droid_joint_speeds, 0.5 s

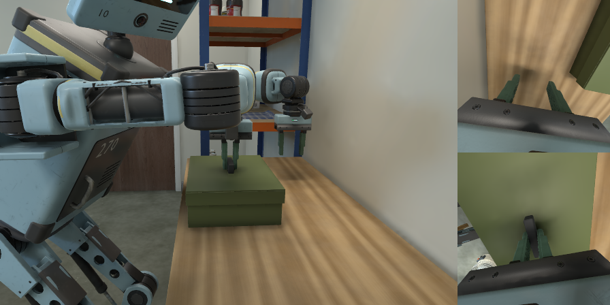R joints 124 6 -88 102 94 -91 -6, 405 53 105, 0 0 -100, 98 20 0, 16. L joints 125 42 -92 86 93 -91 -35, 584 263 100, 0 0 -100, -98 -19 0, 56. Torso joints 351. Base. Camera 499 -786 341, -11 97 -23, 99 12 1

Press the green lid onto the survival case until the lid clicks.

[-0.03, 0.00, -0.02, 0.00, -0.03, 0.02, 0.00, 1.00, 0.00, 0.00, 0.00, 0.00, 0.00, 0.00, 0.00, 0.49, 0.000, 0.000, 0.000, 0.000]
